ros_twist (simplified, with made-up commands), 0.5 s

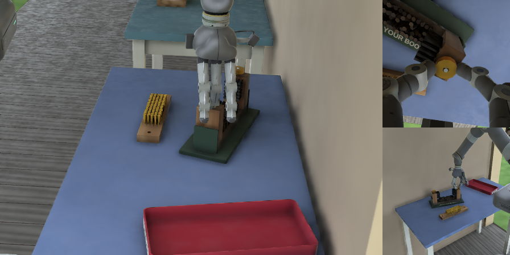R 621 -19 149, 0 0 -100, 1 -100 0, 26, tips 0 -26 176, 30 99 175, 0 23 177, -30 99 175. Camera 414 -1291 729, 11 88 -46, 99 -11 4

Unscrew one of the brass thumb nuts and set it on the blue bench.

twist: {linear: {x: 0.004, y: 0.001, z: 0.000}, angular: {x: 0.01, y: -0.01, z: 1.93}}
gripper: {position: 0.011}
thumb: {thumb_x: 0.000, thumb_y: 0.000, thumb_z: 0.000}
index: {index_x: 0.000, index_y: 0.000, index_z: 0.000}
middle: {middle_x: 0.000, middle_y: 0.000, middle_z: 0.000}
ring: {ring_x: 0.000, ring_y: 0.000, ring_z: 0.000}
